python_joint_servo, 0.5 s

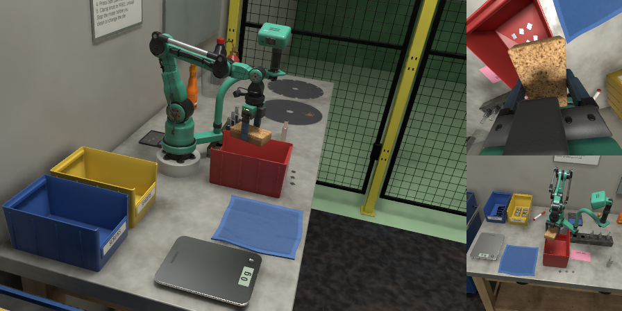R joints -40 -19 98 0 90 12, 178 150 1065, 0 0 -100, 47 -88 0, 61. Camera 1120 -511 1595, -74 48 -47, 50 86 10
arm.servo_j([-0.701, -0.334, 1.717, -0.004, 1.568, 0.210])
arm.gripper.move(0.061)

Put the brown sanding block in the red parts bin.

arm.servo_j([-0.848, 0.036, 2.309, 0.000, 1.569, 0.100])
arm.gripper.move(0.051)
